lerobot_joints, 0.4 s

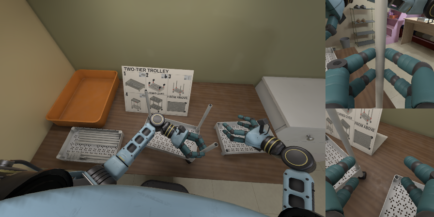R joints -28 11 24 129 66 -63 38, 417 -261 244, 71 49 -50, 57 -82 1, 70, tips 19 -43 131, 19 43 131, -19 43 131, -19 -43 131. L joints 5 -1 -29 84 86 -86 -1, 288 -126 219, -43 -90 -10, -90 43 1, 8, tips 19 13 130, 19 -12 130, -19 -12 130, -19 13 130. Torso joints 801. Base. Head 8 56. Camera 121 9 749, 55 8 -83, 14 -99 0
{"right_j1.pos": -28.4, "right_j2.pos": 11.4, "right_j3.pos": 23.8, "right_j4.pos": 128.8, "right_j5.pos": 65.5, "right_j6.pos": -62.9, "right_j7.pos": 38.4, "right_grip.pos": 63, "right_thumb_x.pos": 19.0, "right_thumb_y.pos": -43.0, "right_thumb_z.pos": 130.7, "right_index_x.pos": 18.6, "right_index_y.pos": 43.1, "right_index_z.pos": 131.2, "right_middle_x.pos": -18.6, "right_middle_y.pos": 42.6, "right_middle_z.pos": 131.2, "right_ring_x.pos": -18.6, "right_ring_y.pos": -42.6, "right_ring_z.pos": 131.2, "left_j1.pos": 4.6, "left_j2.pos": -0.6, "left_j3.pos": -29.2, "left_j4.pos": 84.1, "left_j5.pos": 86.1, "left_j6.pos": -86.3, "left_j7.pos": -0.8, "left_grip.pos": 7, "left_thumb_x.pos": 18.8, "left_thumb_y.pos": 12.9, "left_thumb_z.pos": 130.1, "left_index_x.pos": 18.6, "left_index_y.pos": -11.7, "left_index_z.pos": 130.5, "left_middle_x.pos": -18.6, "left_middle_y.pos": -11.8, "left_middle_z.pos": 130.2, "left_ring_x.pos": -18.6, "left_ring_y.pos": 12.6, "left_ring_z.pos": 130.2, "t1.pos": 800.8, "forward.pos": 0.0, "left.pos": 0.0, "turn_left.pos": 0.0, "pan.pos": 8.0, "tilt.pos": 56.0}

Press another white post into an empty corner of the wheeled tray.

{"right_j1.pos": -28.3, "right_j2.pos": 11.4, "right_j3.pos": 23.8, "right_j4.pos": 128.7, "right_j5.pos": 65.5, "right_j6.pos": -62.9, "right_j7.pos": 38.5, "right_grip.pos": 62, "right_thumb_x.pos": 19.0, "right_thumb_y.pos": -43.2, "right_thumb_z.pos": 130.7, "right_index_x.pos": 18.6, "right_index_y.pos": 43.2, "right_index_z.pos": 130.7, "right_middle_x.pos": -18.6, "right_middle_y.pos": 42.7, "right_middle_z.pos": 131.0, "right_ring_x.pos": -18.6, "right_ring_y.pos": -42.9, "right_ring_z.pos": 131.2, "left_j1.pos": 5.1, "left_j2.pos": -1.3, "left_j3.pos": -26.5, "left_j4.pos": 78.1, "left_j5.pos": 91.5, "left_j6.pos": -89.2, "left_j7.pos": -6.3, "left_grip.pos": 0, "left_thumb_x.pos": 18.7, "left_thumb_y.pos": 0.7, "left_thumb_z.pos": 125.0, "left_index_x.pos": 18.6, "left_index_y.pos": 9.0, "left_index_z.pos": 119.7, "left_middle_x.pos": -18.6, "left_middle_y.pos": 8.8, "left_middle_z.pos": 119.5, "left_ring_x.pos": -18.6, "left_ring_y.pos": -8.5, "left_ring_z.pos": 120.2, "t1.pos": 800.6, "forward.pos": 0.0, "left.pos": 0.0, "turn_left.pos": 0.0, "pan.pos": 7.9, "tilt.pos": 56.0}
